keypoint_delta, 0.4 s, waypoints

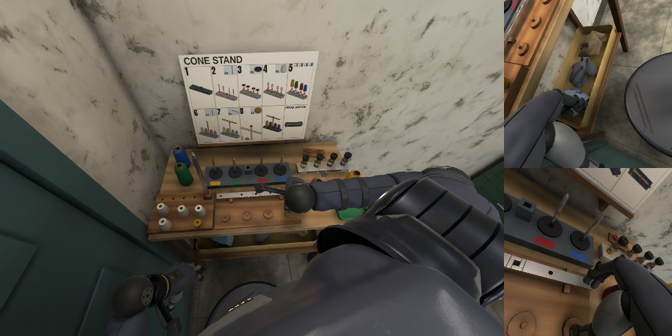R 128 599 329, 0 100 0, 26 -1 96, 62, tips 15 8 124, 24 85 126, 7 85 126, -10 40 66, -22 40 58. L -199 683 56, -14 96 -24, -58 -28 -77, 96, tips 15 12 123, 21 -106 124, 4 -106 125, -13 -107 122, -28 -104 102. Base. Head -33 52. Camera 661, 0 79 61, 100 0 0

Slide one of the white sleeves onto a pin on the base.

R417494447523499492475500507t500500500i500500500m500500500r500500500l501500501 L500500500 B500500500 E501500
